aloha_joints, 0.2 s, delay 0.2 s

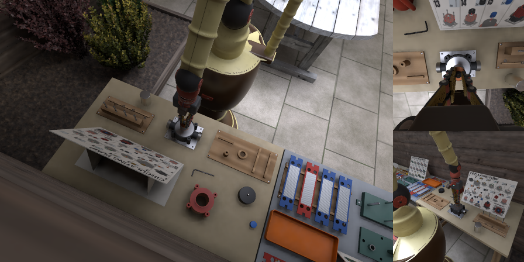R joints 4 -2 41 113 0 26 -4, 425 -24 927, 0 0 -100, 0 -100 0, 15. Torso joints 256. Base. Camera 827 124 1756, -41 -9 -91, -39 92 8
[0.062, -0.029, 0.723, 1.981, -0.002, 0.462, -0.063, 0.11, 0.256, 0.000, 0.000, 0.000]

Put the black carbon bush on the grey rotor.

[0.062, -0.028, 0.723, 1.980, -0.004, 0.463, -0.061, 0.21, 0.256, 0.000, 0.000, 0.000]
